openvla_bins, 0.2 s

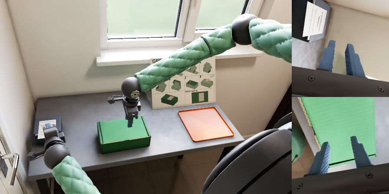R -80 113 1109, -11 72 68, -26 -68 68, 38. L -407 133 993, -47 -37 80, -2 -90 -43, 20. Base. Camera 926, 9 -78 -62

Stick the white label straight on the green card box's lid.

129 99 138 126 128 127 88 128 128 128 128 129 128 47 128 128 128
